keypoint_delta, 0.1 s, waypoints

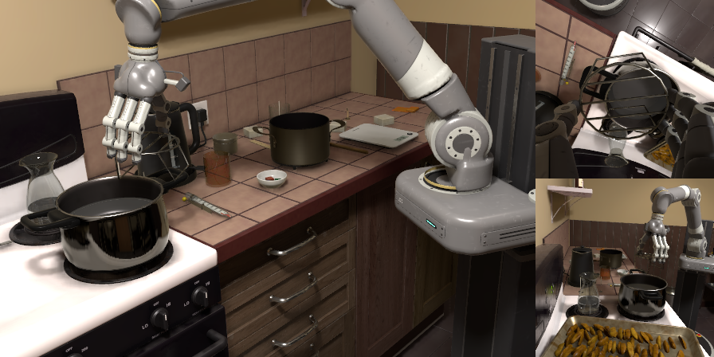R -284 398 1259, -12 99 5, -37 0 -93, 142, tips 0 -85 176, 30 74 178, 0 80 179, -30 72 179. Base. Camera 1575, -2 37 93, 100 5 0

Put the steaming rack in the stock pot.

R431500475501502484497499516t500515503i500490502m500495501r500491501
